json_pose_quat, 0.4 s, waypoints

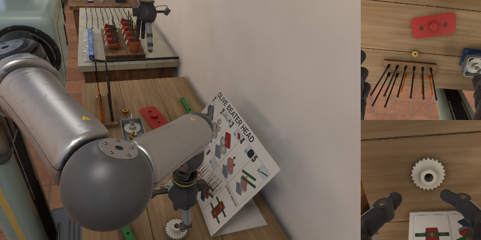R 384 -361 98, 0 0 -100, 0 100 0, 48, tips 0 -33 145, 23 102 129, 0 32 147, -23 102 129. L 422 284 358, -1 0 -100, 0 -100 0, 126, tips 0 76 145, 23 -74 147, 0 -74 147, -23 -74 147. Base. Camera 210 -762 746, 28 76 -59, 95 -30 8
{"right": {"position": [0.384, -0.361, 0.098], "rotation": [0.002, -0.002, -1.000, -0.002], "gripper": 0.048, "thumb": [0.000, -0.033, 0.145], "index": [0.023, 0.102, 0.129], "middle": [0.000, 0.032, 0.147], "ring": [-0.023, 0.102, 0.129]}, "left": {"position": [0.422, 0.284, 0.358], "rotation": [0.001, 1.000, 0.000, -0.003], "gripper": 0.126, "thumb": [0.000, 0.076, 0.145], "index": [0.023, -0.074, 0.147], "middle": [0.000, -0.074, 0.147], "ring": [-0.023, -0.074, 0.147]}, "base": [0.000, 0.000, 0.000]}

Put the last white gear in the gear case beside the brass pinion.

{"right": {"position": [0.395, -0.346, 0.105], "rotation": [0.003, -0.003, -1.000, -0.001], "middle": [0.000, 0.032, 0.146]}, "left": {"position": [0.421, 0.283, 0.358], "rotation": [0.000, 1.000, 0.000, -0.001]}}
